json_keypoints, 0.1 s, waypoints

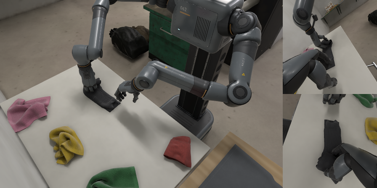R 560 -301 157, -30 -46 -84, 45 71 -54, 23, tips 17 27 123, 25 67 124, 6 66 124, -14 67 121. L 520 -48 202, 0 -1 -100, -28 96 -1, 43, tips 17 -17 124, 26 -76 125, 6 -77 125, -15 -77 121. Base. Camera 941 459 953, -47 -47 -74, -71 71 0
{"right": {"points": [595.9, -245.9, 258.0, 550.4, -315.8, 169.1, 570.0, -285.2, 145.5], "thumb": [17.0, 26.7, 123.4], "index": [25.3, 66.7, 124.4], "middle": [5.6, 66.2, 124.3], "ring": [-14.3, 66.5, 121.3]}, "left": {"points": [519.5, -46.8, 322.3, 511.0, -17.4, 202.0, 528.4, -78.1, 202.5], "thumb": [16.6, -16.8, 123.6], "index": [26.2, -76.4, 124.7], "middle": [5.6, -76.6, 124.7], "ring": [-15.2, -76.7, 121.5]}, "base": [0.0, 0.0, 0.000]}

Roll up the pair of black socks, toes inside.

{"right": {"points": [593.3, -249.1, 262.0, 548.7, -316.9, 170.0, 572.9, -279.7, 144.9], "thumb": [17.0, 23.0, 123.4], "index": [25.8, 70.4, 124.4], "middle": [5.6, 70.5, 124.3], "ring": [-14.8, 70.8, 121.3]}, "left": {"points": [519.9, -47.2, 322.5, 511.4, -17.8, 202.4, 528.5, -77.8, 202.7], "thumb": [16.7, -16.6, 123.6], "index": [26.1, -76.6, 124.7], "middle": [5.6, -76.7, 124.7], "ring": [-15.1, -76.9, 121.5]}}
